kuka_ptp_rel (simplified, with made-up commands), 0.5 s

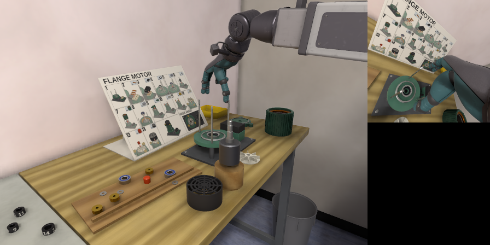R joints 12 96 45 -11 -58 15, 672 -150 1026, 3 -4 -100, 91 -42 4, 93, tips 15 -9 122, 24 103 119, 6 105 123, -9 31 78, -18 32 70. Torso joints 667. Base. Camera 296 501 1194, 58 -74 -33, -80 -60 -4

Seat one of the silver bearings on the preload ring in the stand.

PTP_REL {A1 -8.38, A2 0.04, A3 19.0, A4 -6.49, A5 -2.98, A6 9.01}
GRIP(63.0)
SET_thumb({thumb_x -0.5, thumb_y 18.1, thumb_z 0.1})
SET_index({index_x -0.1, index_y -13.6, index_z 3.5})
SET_middle({middle_x -0.1, middle_y -18.5, middle_z 0.1})
